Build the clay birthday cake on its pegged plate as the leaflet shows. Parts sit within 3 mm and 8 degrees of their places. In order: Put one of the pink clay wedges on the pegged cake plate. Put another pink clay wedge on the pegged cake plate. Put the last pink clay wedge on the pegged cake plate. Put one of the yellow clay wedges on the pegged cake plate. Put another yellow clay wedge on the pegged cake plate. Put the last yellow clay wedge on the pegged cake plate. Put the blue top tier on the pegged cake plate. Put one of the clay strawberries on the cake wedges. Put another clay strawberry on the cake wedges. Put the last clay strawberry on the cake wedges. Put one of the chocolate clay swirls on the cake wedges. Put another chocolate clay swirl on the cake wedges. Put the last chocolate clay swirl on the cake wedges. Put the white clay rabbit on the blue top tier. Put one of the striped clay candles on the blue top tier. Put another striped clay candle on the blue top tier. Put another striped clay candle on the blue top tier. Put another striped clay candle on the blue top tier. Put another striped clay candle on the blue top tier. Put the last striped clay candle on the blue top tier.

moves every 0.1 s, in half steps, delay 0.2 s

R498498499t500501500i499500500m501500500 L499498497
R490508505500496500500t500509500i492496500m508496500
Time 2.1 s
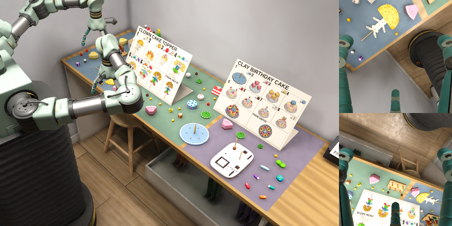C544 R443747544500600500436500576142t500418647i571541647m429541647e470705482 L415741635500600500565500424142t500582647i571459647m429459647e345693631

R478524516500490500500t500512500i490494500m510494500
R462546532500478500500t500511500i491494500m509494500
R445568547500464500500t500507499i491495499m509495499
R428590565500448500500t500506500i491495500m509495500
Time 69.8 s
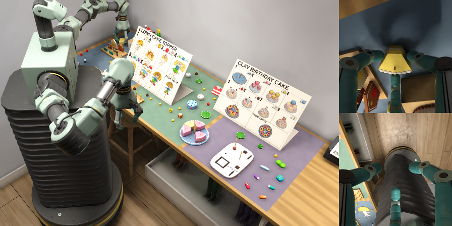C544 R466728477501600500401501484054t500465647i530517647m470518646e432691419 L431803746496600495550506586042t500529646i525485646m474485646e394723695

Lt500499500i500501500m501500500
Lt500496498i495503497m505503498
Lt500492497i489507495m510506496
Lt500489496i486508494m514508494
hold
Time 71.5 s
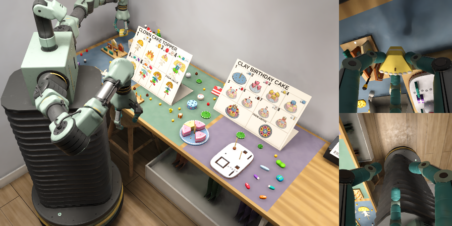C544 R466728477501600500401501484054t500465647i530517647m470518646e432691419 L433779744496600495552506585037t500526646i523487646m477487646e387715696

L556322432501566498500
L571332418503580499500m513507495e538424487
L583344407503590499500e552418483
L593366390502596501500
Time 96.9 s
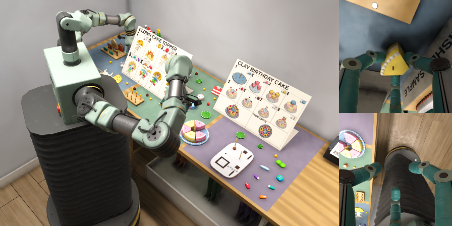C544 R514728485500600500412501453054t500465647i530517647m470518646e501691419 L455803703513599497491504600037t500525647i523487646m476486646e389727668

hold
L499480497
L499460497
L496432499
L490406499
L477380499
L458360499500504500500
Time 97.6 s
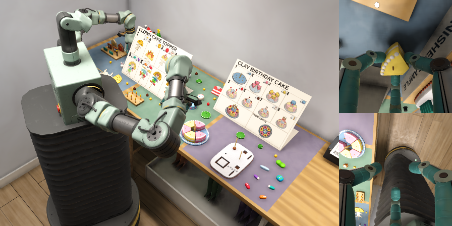C544 R514728485500600500412500453054t500465647i530517647m470518646e501691419 L454796703513599497491504600037t500525647i523487646m476486646e387724668

L434352495502516501500
L413354488506536502500
L406370473509562503500
L408390455511582504500
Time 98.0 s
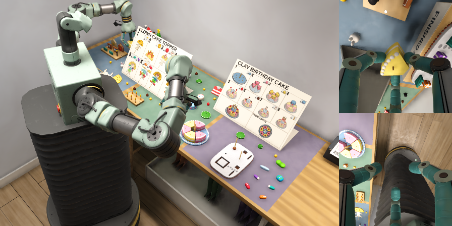C544 R514728485500600500412500453054t500465647i530517647m470518646e501691419 L447776703513599498497503600037t500525647i523487646m476486646e379717667

L428412432513598504500
L453432413513606506500
L480448401513608506500
L500462397513610506500
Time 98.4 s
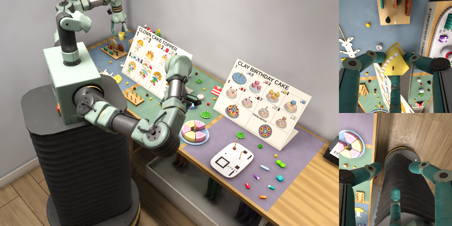C544 R514728485501600500412501453054t500465647i530517647m470518646e501691419 L435761695511599499540497591037t500525647i523487646m476486646e366714665

L515470397513608506500
L523476398510610508500
L530480402510608508500e530482506
L534480404510610509500
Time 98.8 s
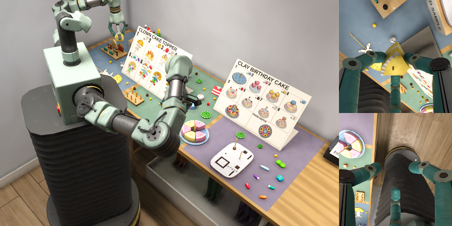C544 R514728485500600500412500453054t500465647i530517647m470518646e501691419 L436756680507600501583494556037t500525647i523487646m476486646e365714665

L535482406508608509500
L534482408508608509500
L536480411505608510500
L536478411505610510500
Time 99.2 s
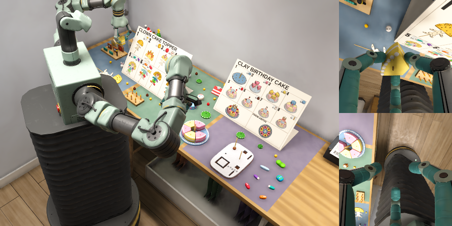C544 R514728485500600500412501453054t500465647i530517647m470518646e501691419 L441754666503600503600496503037t500525647i523487646m476486646e371710666

L536478411505610510500
L538478411503610509500e573462503
L538482411503608511500
L540486410502608513500
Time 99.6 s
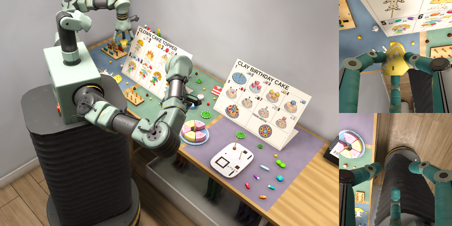C544 R514728485500600500412501453054t500465647i530517647m470518646e501691419 L447751653500600505586502449037t500525647i523487646m476486646e380707667

L544496411502608513500
L548508411500608513500
L552524414498608514500
L555540417498608514500
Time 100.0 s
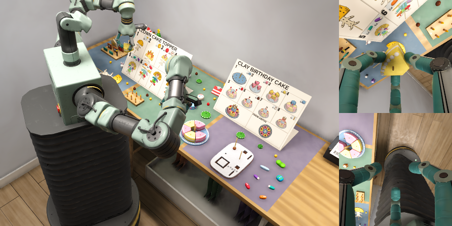C544 R514728485500600500412500453054t500465647i530517647m470518646e501691419 L454750640497600507545508411037t500525647i523487646m476486646e393701667

L557558422498608514500
L560574425498608514500
L561588430496604513500
L562596434496596513500
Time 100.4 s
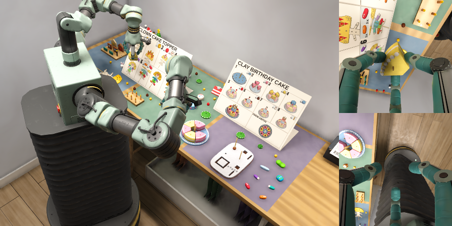C544 R515728485500600500412501453054t500465647i530517647m470518646e501691419 L462757629493599509491508401037t500525647i523487646m476486646e409700665

L557596441494570511500
L550588451496542505500
L540574461
L531560470
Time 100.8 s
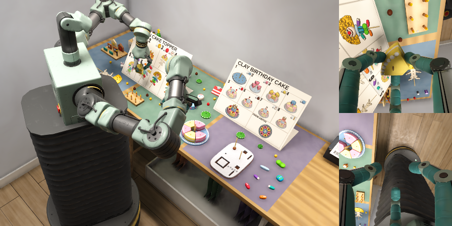C544 R515728485500600500412501453054t500465647i530517647m470518646e501691419 L471772619491599510451504413037t500525647i523487646m476486646e425704660

L519540481
hold
hold
hold
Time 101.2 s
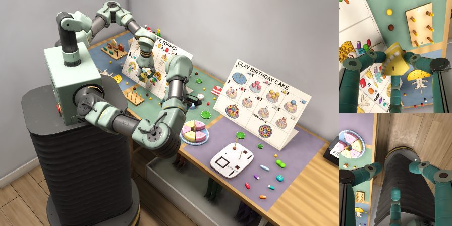C544 R515728484500600500412501453054t500465647i530517647m470518646e501691419 L476780616491599510448504415037t500525647i523487646m476486646e431709658

L498498499
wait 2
B502496500
B504488501
B508478501
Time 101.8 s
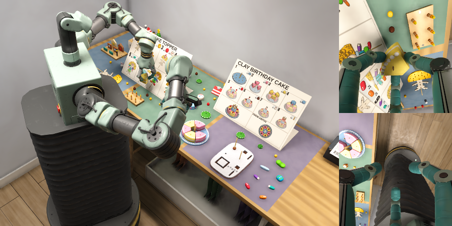C544 R515728484501600500412501453054t500465647i530517647m470518646e501691419 L476780615492599510448504414037t500525647i523487646m476486646e432709658

B511469501
B515460501
B518452502
B520446502
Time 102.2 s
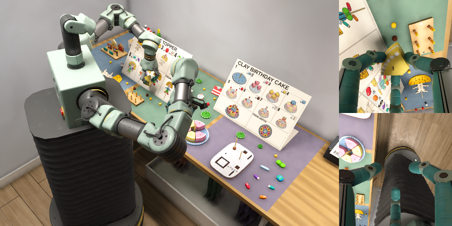C544 R523728477501600500412501452054t500465647i530517647m470518646e510691410 L484780608492599509449504414037t500525647i523487646m476486646e440709650

B522441502
B524436502
Li488509495 B525432502
B526429502
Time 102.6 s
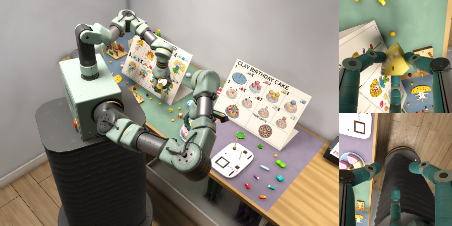C544 R541728460501600500412501452054t500465647i530517647m470518646e528691394 L501780591492599509449504414037t500525647i523487646m476486646e456709633

B526428502
B526429502
B526431502
B525434503
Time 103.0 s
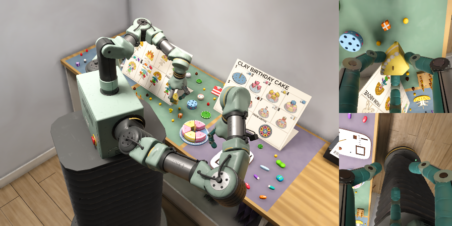C544 R564728439500600500413500451054t500465647i530517647m470518646e550691374 L523780570491599510450504414037t500525647i523487646m476486646e477709612

B523438503
B521444502
B519450501
B516457501
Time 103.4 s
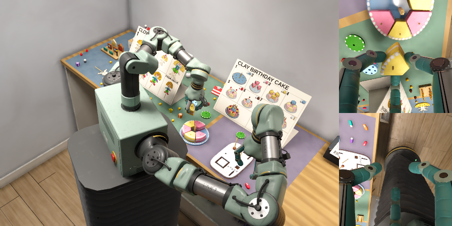C544 R583728422500600501413500451054t500465647i530517647m470518646e571691356 L542780552491599510450504413037t500525647i523487646m476486646e496709594

B512465501
B509474501
B506484501
Li486508494 B503493500
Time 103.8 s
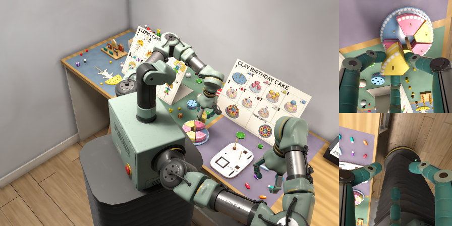C544 R595728411500600501413500451054t500465647i530517647m470518646e582691346 L553780541491599510450504413037t500525647i523487646m476486646e506709583

hold
hold
hold
hold
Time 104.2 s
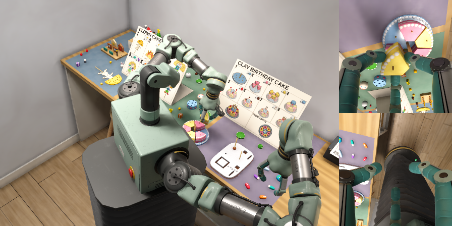C544 R596728411501600500413501451054t500465647i530517647m470518646e584691345 L554780541491599509450504413037t500525647i523487646m476486646e508709582

hold
hold
hold
hold
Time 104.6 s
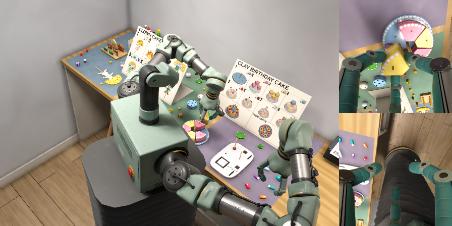C544 R596728410500600500413500451054t500465647i530517647m470518646e584691344 L554780540491599510450504413037t500525647i523487646m476486646e508709582

L497512497
L498526493498498499500
L499544489
L501552490
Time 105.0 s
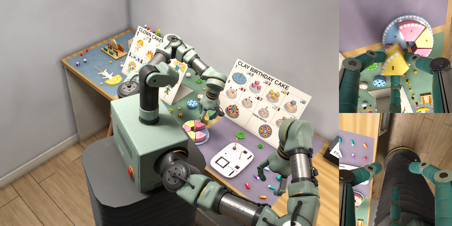C544 R596728410500600500413501451054t500465647i530517647m470518646e584691344 L554781540491599509450504413037t500525647i523487646m476486646e509710582

L501556492498498499500
L497554495
L497550497
L496542499
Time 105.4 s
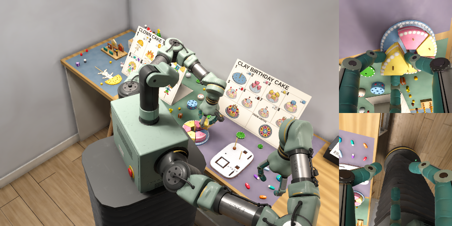C544 R596728410500600500413501451054t500465647i530517647m470518646e584691344 L554789539491599508452503413037t500525647i523487646m476486646e510716581

L498534499
L498524499
L498514499
hold
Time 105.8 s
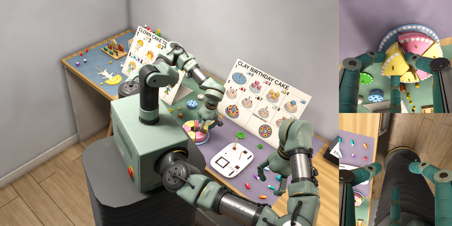C544 R596728410500600500413501451054t500465647i530517647m470518646e584691344 L554795538491599508452503412037t500525647i523487646m476486646e511719581

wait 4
L497498501
hold
L497500501
hold
hold
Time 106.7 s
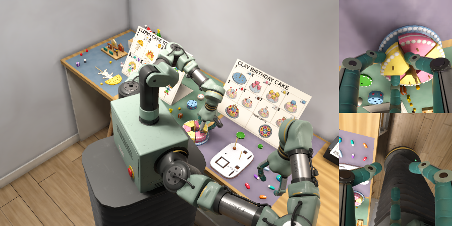C544 R596728410500600500413501451054t500465647i530517647m470518646e584691344 L554796538491599508452503412037t500525647i523487646m476486646e511720581

Lt500494498i493504498m506504498
Lt500501500i499500500m501500500
Lt500502500i501499500m499499500
Lt500503500i502499500m498499500
Lt500504500i503499499m497499499
hold
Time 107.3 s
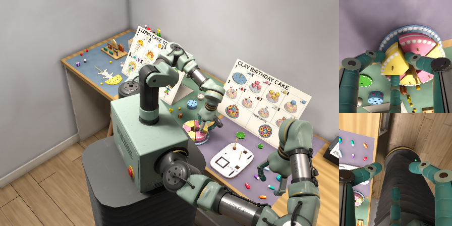C544 R596728410500600500413501451054t500465647i530517647m470518646e584691344 L554796539491599508452503412041t500526646i525485647m474484646e511720581

Lt500504501m499500500
Lm502501500
hold
Lt500504500
Lt500504500
hold
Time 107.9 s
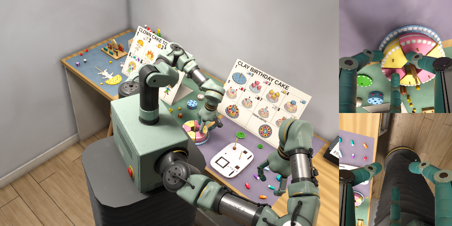C544 R596728410500600500413501451054t500465647i530517647m470518646e584691344 L554796539491599508452503412044t500529646i527484646m474485646e511720581

Lt500502501
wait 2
L497482501t500501501
L497464501
L497436508501494498500t500502500
L494418519501484496500t500500499m499500501
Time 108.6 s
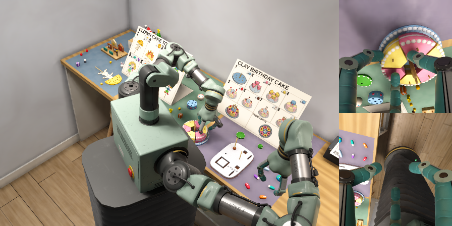C544 R596728410500600500413501451054t500465647i530517647m470518646e584691344 L554795539491599508452503412046t500532647i527484646m475485646e510719581

L486426556502460494500
L475446595501434492500t500499500m499499501
L469474625499412489500
L468494637500400487500m499500500
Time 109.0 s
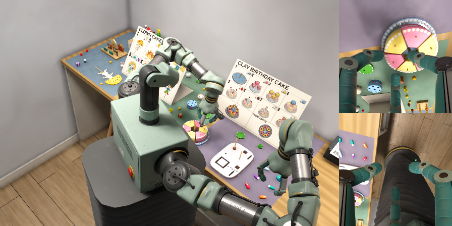C544 R596728410500600500413501451054t500465647i530517647m470518646e584691344 L553785544492599507465504406046t500532646i527484646m473485647e504713584

L468508637500394487500
L469516633499392489500
L468520630499394491500
L468520630499396491500
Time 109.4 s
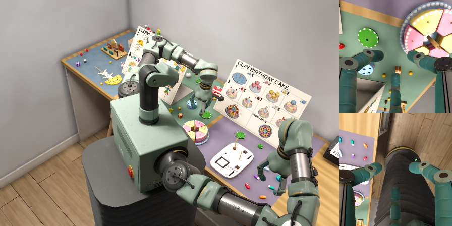C544 R596728410500600500413501451054t500465647i530517647m470518646e584691344 L549785564496600504517504402046t500531647i527484646m473485647e487716589

L468520622498408493500
L471518613498420493500
L476516593497440495500
L482512574499456496500
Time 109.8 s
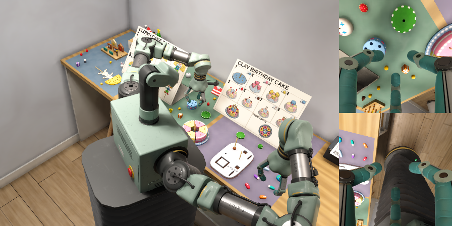C544 R596728410500600500413501451054t500465647i530517647m470518646e584691344 L545788583498600500562501422047t500531647i527484646m473485647e476719591

L488506549501474498500
hold
L495500509
hold
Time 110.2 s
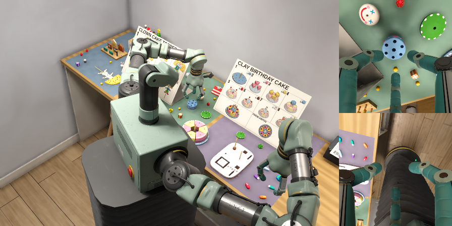C544 R596728410500600500413501451054t500465647i530517647m470518646e584691344 L542790592500600500576500435047t500531647i527484646m473485647e473720591

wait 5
L501496498
hold
hold
hold
hold
